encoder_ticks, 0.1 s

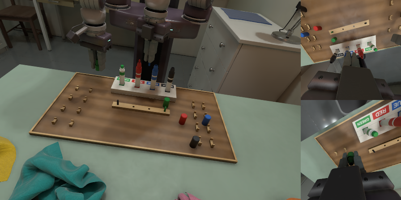R joints -4 23 27 104 -1 26 -163, 414 -165 130, -1 -1 -100, 22 98 -1, 21. L joints -26 16 29 94 0 40 4, 408 18 193, 1 -1 -100, -38 -93 0, 5. Torso joints 717. Base. Camera 941 51 465, -75 -1 -66, -12 99 12
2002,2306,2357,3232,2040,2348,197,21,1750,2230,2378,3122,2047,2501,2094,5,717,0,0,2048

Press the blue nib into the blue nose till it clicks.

2001,2307,2357,3231,2039,2348,198,0,1752,2171,2393,3185,2055,2490,2149,0,717,0,0,2048
